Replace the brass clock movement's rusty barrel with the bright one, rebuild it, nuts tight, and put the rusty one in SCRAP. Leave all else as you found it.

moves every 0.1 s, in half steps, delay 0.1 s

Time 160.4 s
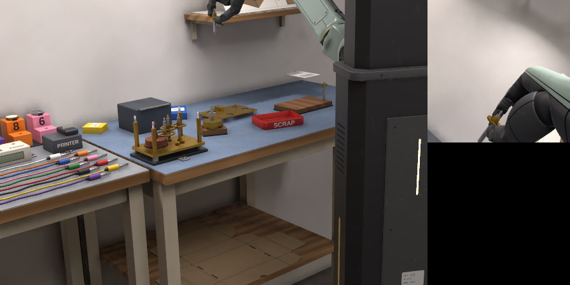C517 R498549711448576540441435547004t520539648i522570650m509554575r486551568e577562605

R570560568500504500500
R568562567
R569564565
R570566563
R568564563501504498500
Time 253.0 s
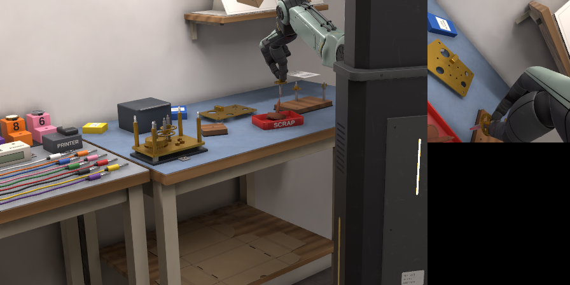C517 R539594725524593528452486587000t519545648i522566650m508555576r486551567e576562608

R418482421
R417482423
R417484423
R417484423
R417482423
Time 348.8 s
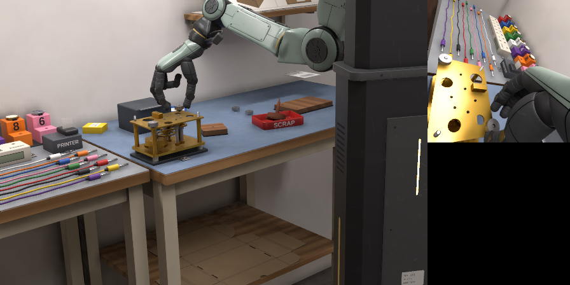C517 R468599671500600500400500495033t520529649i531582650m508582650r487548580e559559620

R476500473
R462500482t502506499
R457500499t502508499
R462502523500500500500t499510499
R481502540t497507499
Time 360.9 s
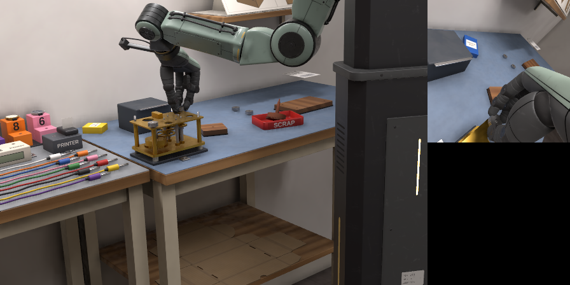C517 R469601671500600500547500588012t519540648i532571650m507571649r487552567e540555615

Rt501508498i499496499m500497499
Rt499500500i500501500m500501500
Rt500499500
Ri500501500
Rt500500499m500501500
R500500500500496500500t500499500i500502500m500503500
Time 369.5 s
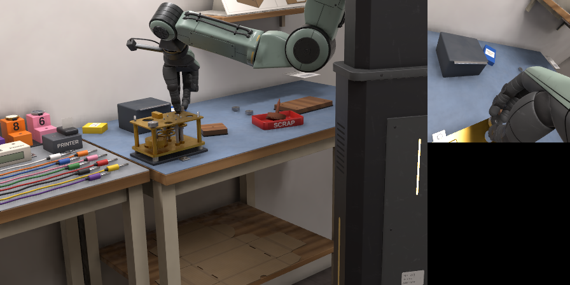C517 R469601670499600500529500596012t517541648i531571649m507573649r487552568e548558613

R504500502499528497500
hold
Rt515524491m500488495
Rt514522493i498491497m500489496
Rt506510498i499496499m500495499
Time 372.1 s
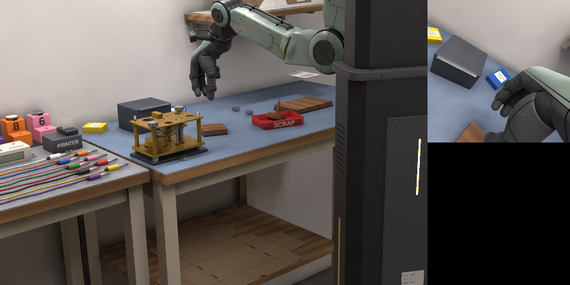C517 R488601704501600499454501589038t519528648i531585649m508585650r487548580e563560618

R544522570502458501500
R544520565502456501500
R543518562502456501500
R543518562500454500500
R546516562500452500500
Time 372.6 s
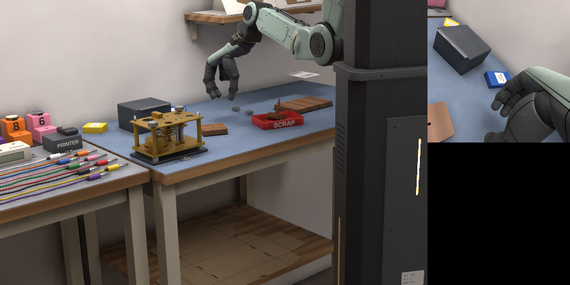C517 R500606723500600500422500562038t519528648i531585649m508585650r487548580e564558631

R548514558500450500500
R546514553500450500500
R542512548500452500500
R538512543500456500500
R536510538501460498500
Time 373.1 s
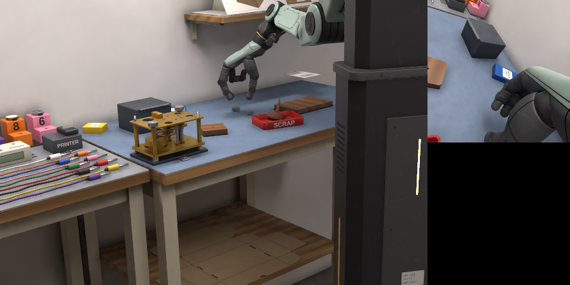C517 R512611738500600499402500520038t519528648i531585649m508585650r487548580e564548654

R529506530501468498500
R519504520500476500500
R511502508500488500500
hold
hold
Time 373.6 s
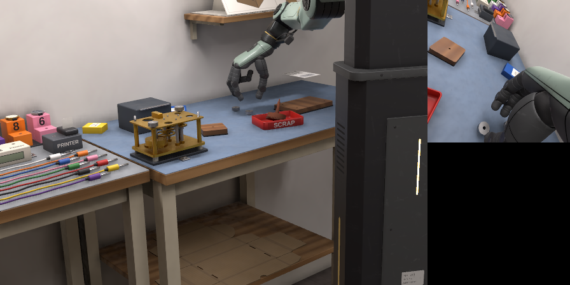C517 R519613745500600500400500493038t519528648i531585649m508585650r487548580e565536670

hold
hold
R499500502
hold
R498500499
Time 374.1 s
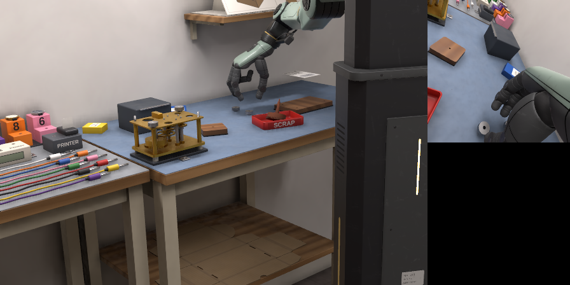C517 R519613745500600500400500494038t519528648i531585649m508585650r487548580e565536670

R498500499
hold
hold
R502520501
R502538501t500501500m500499500
R500540500t501502500
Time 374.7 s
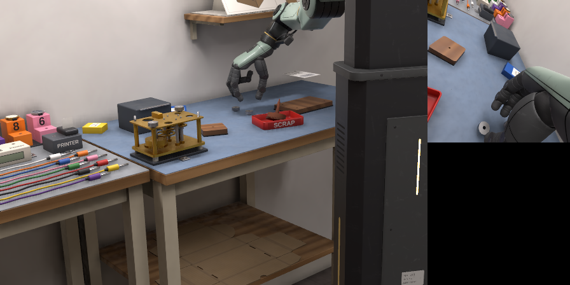C517 R519614745500600500400500494038t519528648i531585649m508585650r487548580e565535671

R500534500t501508499i499497500m500496499r500500498
R500528500t500500501i500499500m500499500r500500501
R500524500t500504500i500498500m500498500r500500499
R500514500t500498501i500500501m500500501r500500501
R500504500502498501500t500503500i500497500m500496500
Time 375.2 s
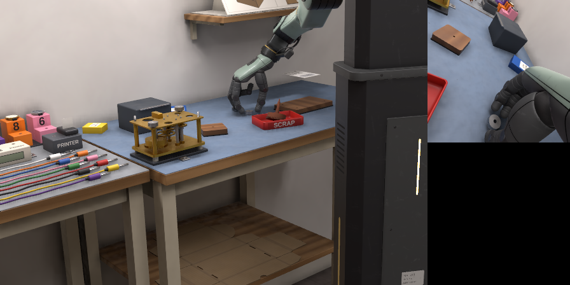C517 R519624745500600500400500494032t520531649i531583650m508582649r487548580e564530676

Rt500504500i500495500m500495500
R501500498500500500500t499505500i500495500m500495500
Rt500505500i500496500m500495500
Rt500504500i500495500m500495500
Rt500505500i500495500m500495500
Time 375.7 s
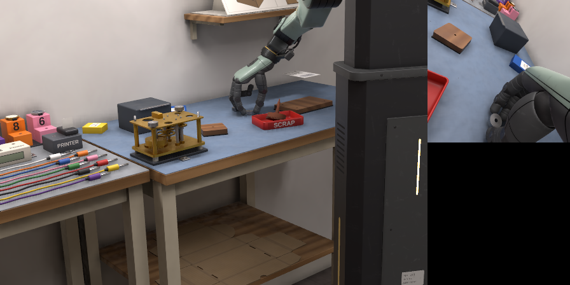C517 R519624745500600500400500493021t520537649i531577650m508576650r487548580e564530676

Rt500505500i500495500m500495500
R500502500t500502499i500499499m500499499
Rt501509497i499496498m500497498r500500498
Rt501516495i498493498m500494497r500500496
Rt502520493i498491497m500492496
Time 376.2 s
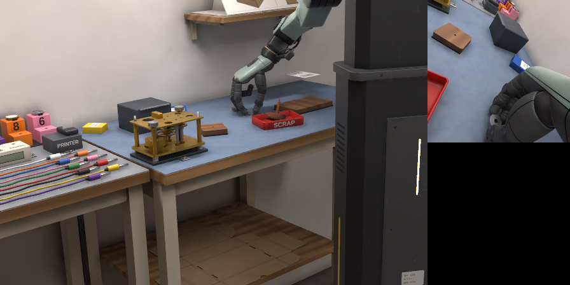C517 R519624745500600500400500493015t520539649i531574650m508572650r487548579e564530677

R498498499r500500496
R494484494i499490497m499492497r500500497
R485468485500498500500t501517495r500500497
R469466465500492500500r500501497
R453470445500486500500
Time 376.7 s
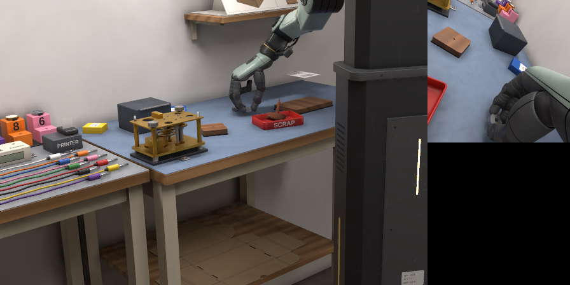C517 R518621744500600500400500492012t520541648i531574650m508572649r487549573e564534672

R435470428500482500500r500501497
R422466414500480500500
R418464405500476500500t502518494r500501497
R417460402498472499500
R419458403497468501500
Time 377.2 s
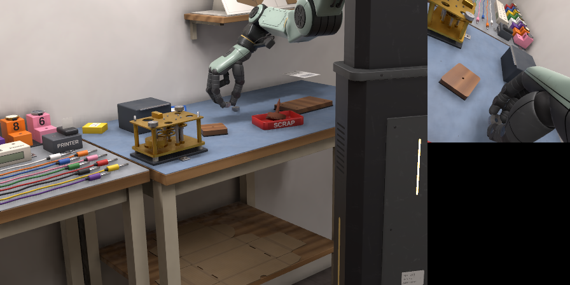C517 R500611723500600501403500475012t519541648i531573650m507571649r487550569e558546655

R421456402497462501500r500501499
R424454401497458501500
R425452400497456501500
R424458397497456501500
R422468396497460501500
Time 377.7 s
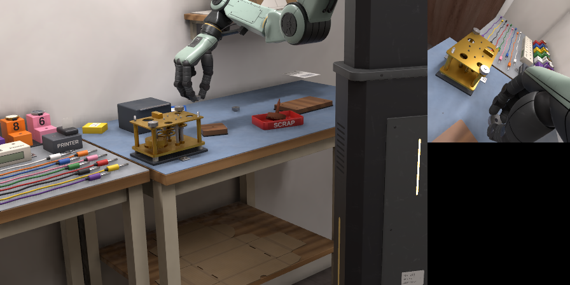C517 R478599696500600501418501442012t520541648i531573650m507571649r487551567e548548647

R421478395497466501500
R418484396499472502500
R417492398499478502500
R419498398497480501500
R430500411497484501500
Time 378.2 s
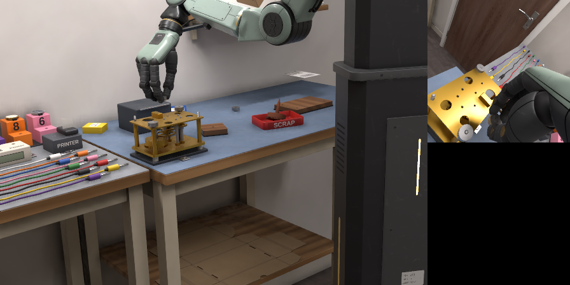C517 R456593668500600501439501420012t520541648i531573650m507571649r487551567e536546639

R444500431499488502500
R463508455499492502500
R480516478
R491512491499498502500
R498504499
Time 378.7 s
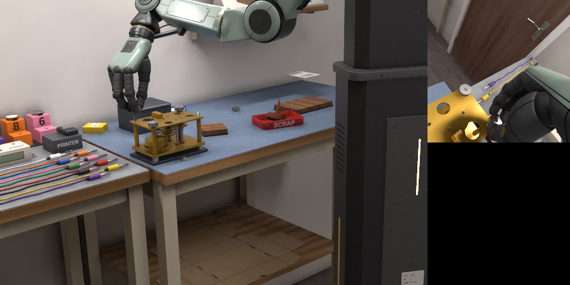C517 R443595651500600500448501415012t520541648i531573650m507571649r487551567e527544634

hold
hold
R500502500
R497504501
R497506501
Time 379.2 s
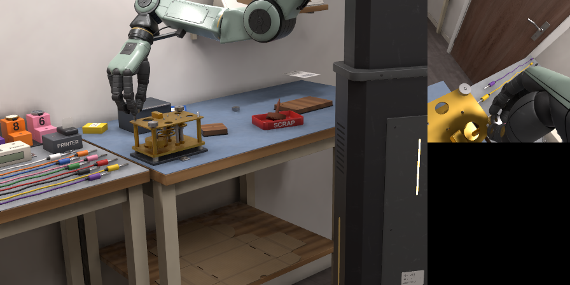C517 R443596651500600500448500414012t520541648i531573650m507571649r487551567e527544634

R498504499
R499502497
R501502498
R503502499
R504502500
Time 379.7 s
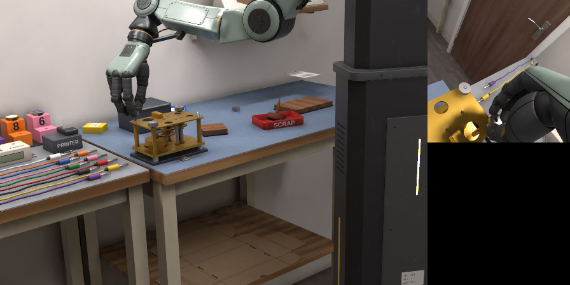C517 R442597650500600500448500414012t520541648i531573650m507571649r487551567e527543634

R504502502
R501502503
hold
R499500502
hold
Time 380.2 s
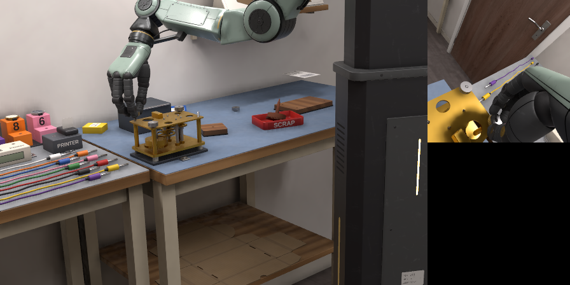C517 R443598651500600500448500414012t520541648i531573650m507571650r487551567e527544634

R498502499
hold
R500504500
hold
Rt502517494i498489496m500491496
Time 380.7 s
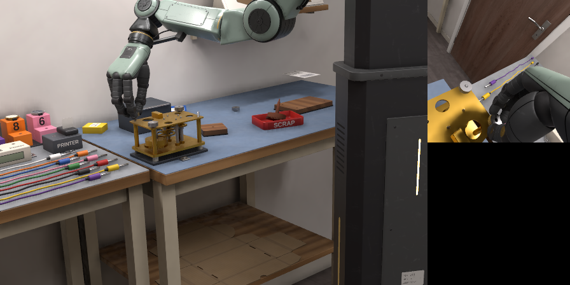C517 R443599651500600500448500414012t520541648i531574650m507571650r487551567e527543634

hold
hold
R500504500
R500508500
R500506500
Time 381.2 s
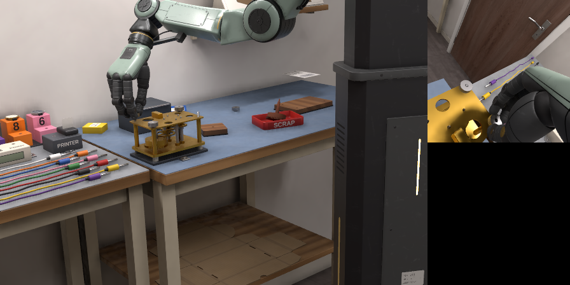C517 R443599651500600500448500414012t519540648i531573649m508571649r487551567e527543634

hold
hold
R503500499500534500500t503521493i497489496m500491496
R503500499500568500500t503523492i497488496m500490496
R504498497500578500500t503524492i497487496
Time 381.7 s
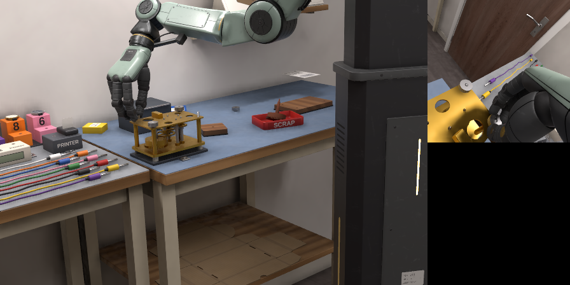C517 R443600651500600500440500420012t520540648i531573649m508571649r487551567e530546633

R504500497500576500500t502520493i498489496m499491496
R503500499500550500500t501508497i499495498m500496498
R501500498502518501500t500499500i500500499m500500499
Ri500501500
R501500498500502500500t501500500m500501500
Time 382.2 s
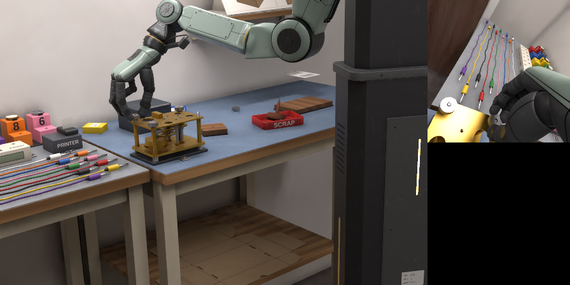C517 R443600650500600500408500461014t519539648i531574649m508572649r487551567e542554624

R495498497t501500500i500501500
R486496492t501498500i500502500m500502500
R486498492t500494500i500506500m500507500r500499502
R492500493t500495499i500507500m500508500r500499506
Rt501497499i500504501r500499506
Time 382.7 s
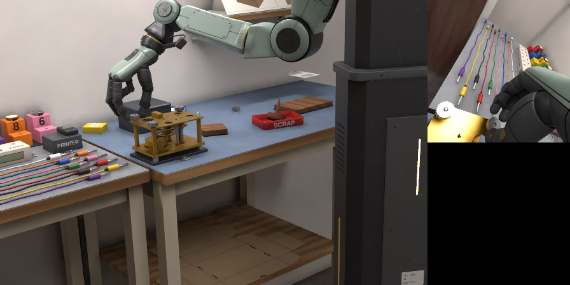C517 R441600650500600500408500462026t519531649i531577650m508575649r487551568e541554624

Rt501499499i500501500r500499507
R500498500m500501500r500499506
Rt501502500r500499505
Rr500499503
R501498503
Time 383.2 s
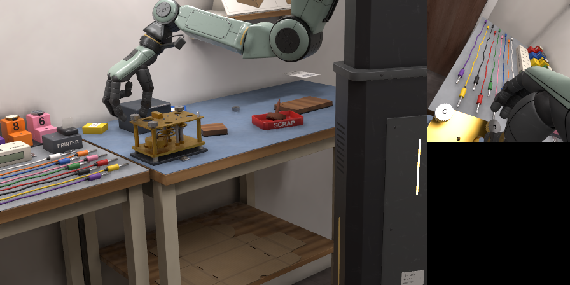C517 R441600649500600500408500461034t520528648i531581650m508581649r487549578e541553624

Rt500503500
hold
R502500501
hold
R499500493t500502500
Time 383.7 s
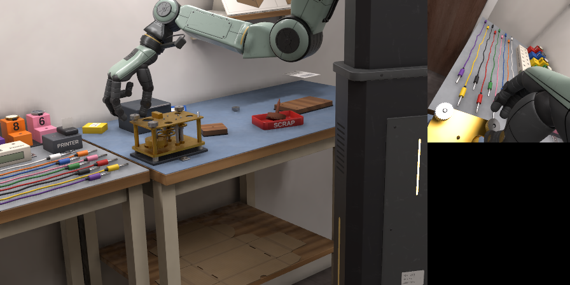C517 R441599650500600500408500461032t520530649i531581650m508581649r487548579e541553624

R497500476
R490500465t500503500
R474500468
R461500483t501506499
R459500505t499508498
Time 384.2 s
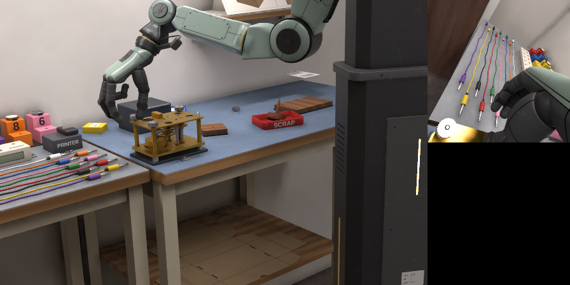C517 R438599643500600500408500462035t521527650i531581650m508581649r487548579e540554622

R465500526
R486500542t495503499
R509500542t498498500
R528500529t499495501
R537500511t500495501
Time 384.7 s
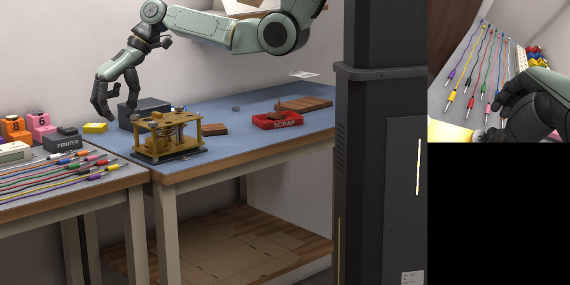C517 R434599651500600500408500462026t519536647i531581650m508581649r487548579e535550626

R539500492t501495501
R530502475t503495501
R514502462t504496501
R495502459t505499501
R474502465
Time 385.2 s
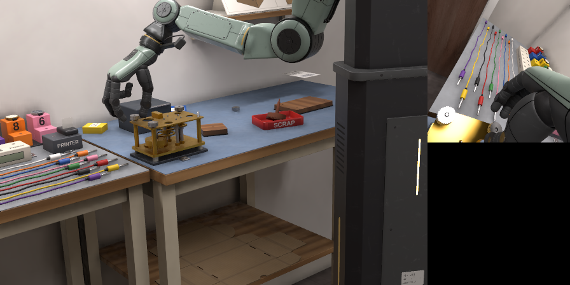C517 R441599647500600500408500462035t519527649i531581650m508581649r487548579e542554623

R463500484t502504500
R461500508t500504500
R470500529t498504499
R487500541t494503499
R506498542t492500500
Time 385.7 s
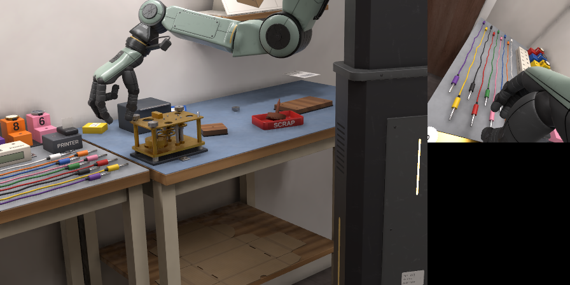C517 R432600646500600500408500462028t525534648i531581650m508581649r487548579e535551624

R526500535t493496501
R541502518t494492501
R544502495t498492501
R532500474t501495501
R514500462t503497500
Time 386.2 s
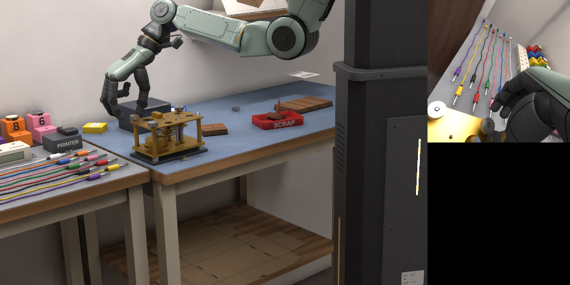C517 R440600651500600500408500462032t516530649i531581650m508581649r487548579e539552625

R493502459t503500500
R473502469t503502500
R461500488t502505499
R461500508t500506499
R469498528t498507499
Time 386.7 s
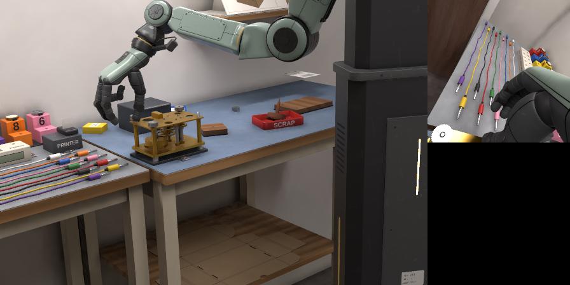C517 R435600643500600500408500462036t524526649i531581650m508581649r487548579e539553622

R484498541t494506499
R504498548t491502500
R527500538t493498500
R540502519t494494501
R541500495t498493501
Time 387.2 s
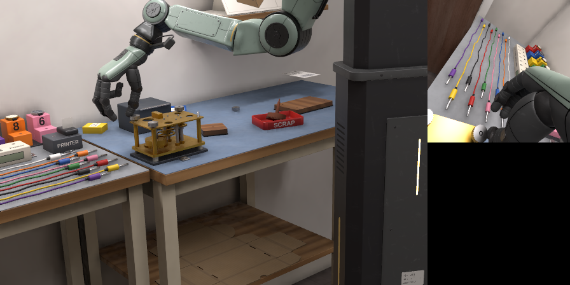C517 R436600652500600500408500462026t517536648i531581650m508581649r487548579e536551626

R533500482t501494501
R515500485t503496501
Rt503498501
Rt503500500
Rt502502500
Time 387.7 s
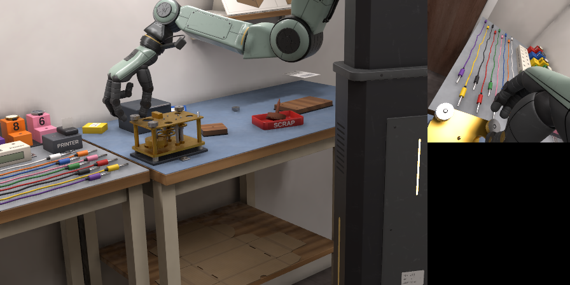C517 R441600649500600500408500461034t518528649i531581650m508581649r487548579e541554624

hold
R501500498t501502500
R497500485
R495500468
R483500465t502504499
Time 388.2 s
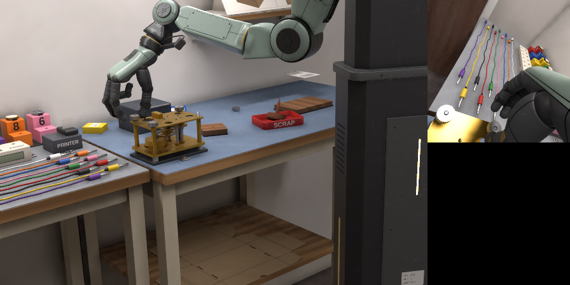C517 R441600648500600500408500462035t518527649i531581650m508581649r487548579e541554623

R467500473
R460500494t501507499
R461500517t499507499
R477500538
R496500545t495502499
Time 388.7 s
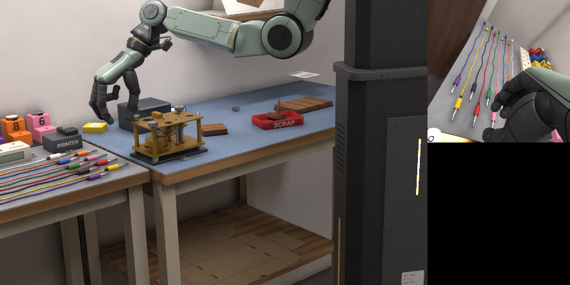C517 R433600645500600500408500461029t522533648i531581650m508581649r487548579e536551623

R518500537t497498500
R535500524t496494501
R540500502t499494501
R536500481t501494501
R520502468t503496501
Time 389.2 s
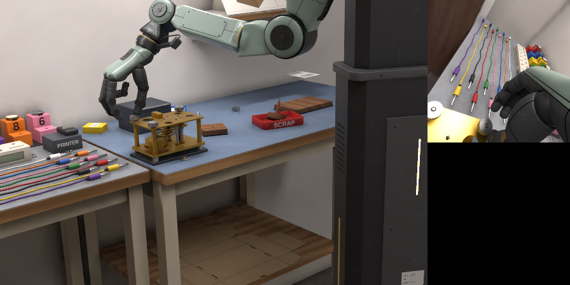C517 R439600651500600500408500462030t516532648i531581650m508581649r487548579e538552626

R504502459t504498501
R482500463
R467500473t503503500
R461500497t501504499
R461500517t499506499
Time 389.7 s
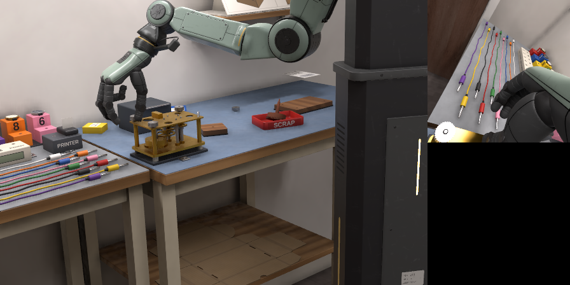C517 R437600643500600500408500462036t522526650i531581650m508581649r487548579e540553622

R475500534t496506499
R495498547t493504499
R518500542t493500500
R535500528t494495501
R543500505t497493501
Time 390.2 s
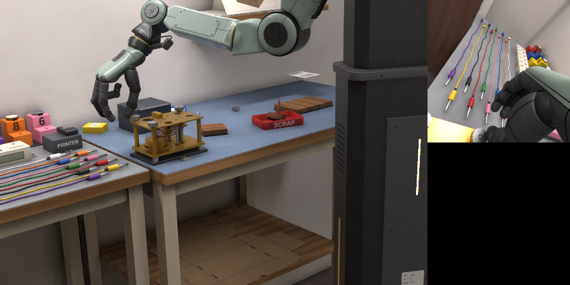C517 R434600651500600500408500462024t518538647i531581650m508581649r487548579e535550626

R541500484t500493501
R531502485t502495501
R522504498500498500500t503498501
R511504506500476500500t502503500
R503502504500448500500t502510498i499497499m500497499r500500498
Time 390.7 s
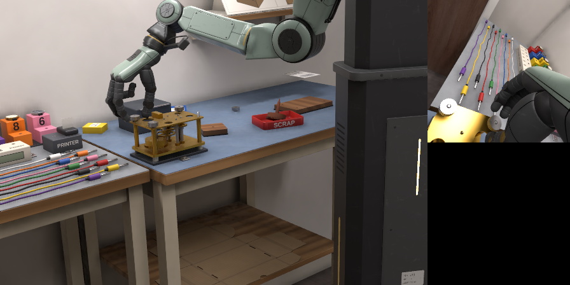C517 R443600650499600500409500459033t518529649i531581650m508581649r487548579e542554624

R498498504498432499500t501502500i500499501m500499501r500500501
R498500504499430497500t501505499i500499500m500499500r500500499
R497500501501434498500t500497501i500501501m500501501r500500501
R500498500500438500500t500499500i500499500m500499500
R502496501500460500500t500501500i500496500m500496500
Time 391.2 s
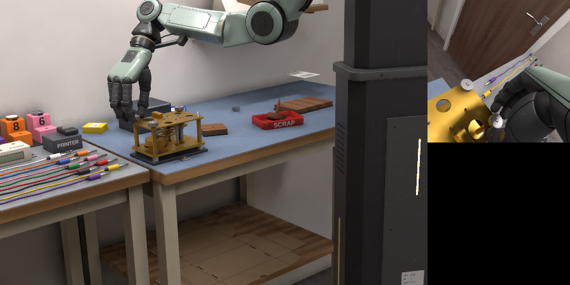C517 R443601651500600500450500413027t519534648i531580650m508580650r487548579e529545633

R500498500498484499500t500504500i500497500m500495500
R500500500i500501500m500495500
R500500500500502500500t500503500i500502500m500495500
Rt500503500m501500500
Rt500499500m500499500
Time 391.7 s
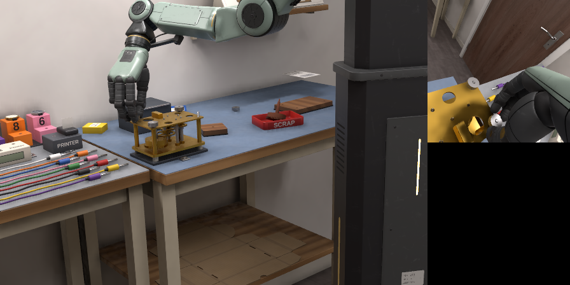C517 R443601651500600500461500408020t520537648i531579650m508575650r487548580e523540636

Rt501507498i500496499m500496498r500500499
Rt501516495i499491498m499491496r500500497
Rt502524492i498488497m499487495r500500496
Rt502520493i499492497m499488495r500500496
R500498500t501514496i499495499m500491497r500500497
